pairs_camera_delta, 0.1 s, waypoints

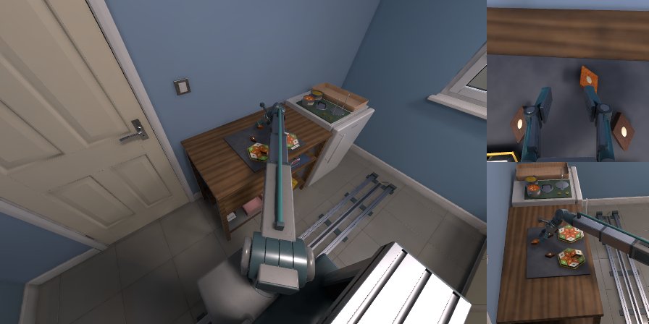R 119 -286 1201, -41 15 90, 77 -47 42, 47. Base. Camera 1629, 0 -66 -75

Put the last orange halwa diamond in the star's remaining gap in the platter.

position x=+7 y=-26 z=+55 rotation rx=+0.0 ry=+6.4 rz=+6.4 | base forward=+0 left=+0 turn_left=+0.0
